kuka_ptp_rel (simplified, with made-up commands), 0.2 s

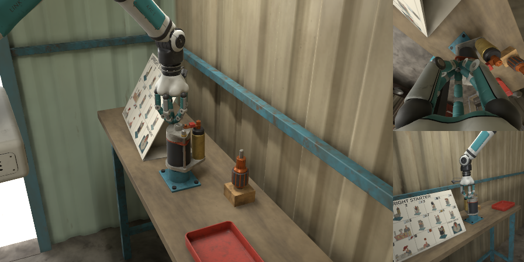R joints -24 51 83 0 46 127, 627 250 203, 0 0 -100, -23 -97 0, 8, tips 0 -14 146, 12 -2 147, 6 9 146, -7 9 147, -12 -4 146. Torso joints 898. Camera 133 -825 757, 42 78 -45, 88 -47 0

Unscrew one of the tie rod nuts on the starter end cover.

PTP_REL {A1 -0.01, A2 -0.09, A3 -0.01, A4 -0.07, A5 0.09, A6 -23.02}
GRIP(0.0)
SET_thumb({thumb_x 0.0, thumb_y 1.2, thumb_z -1.0})
SET_index({index_x -2.1, index_y -0.4, index_z -2.0})
SET_middle({middle_x -1.0, middle_y -1.4, middle_z -1.2})
SET_ring({ring_x 1.2, ring_y -2.2, ring_z -1.9})
SET_little({little_x 2.2, little_y 0.3, little_z -1.1})
